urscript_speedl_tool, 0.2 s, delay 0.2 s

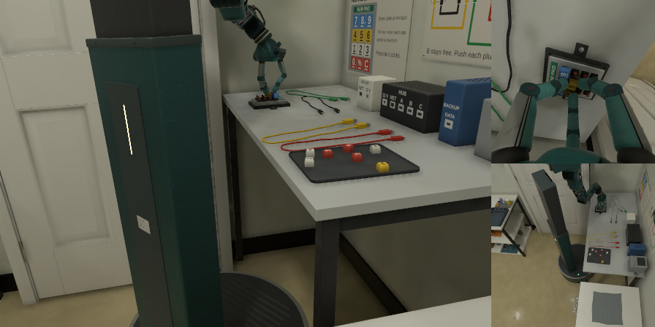R 70 211 1260, 0 100 0, -100 0 6, 20, tips 0 -18 152, 15 9 152, -16 9 152. Base. Camera 269, -2 36 93, 100 4 0

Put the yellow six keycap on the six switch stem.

speedl(in_tool([0.058, -0.020, -0.039, 0.02, 0.00, 0.15]), a=5)
rq_move(208)
set_thumb([0.000, 0.000, 0.000])
set_index([0.000, 0.000, 0.000])
set_middle([0.000, 0.000, 0.000])
set_base([0.000, 0.000, 0.00])
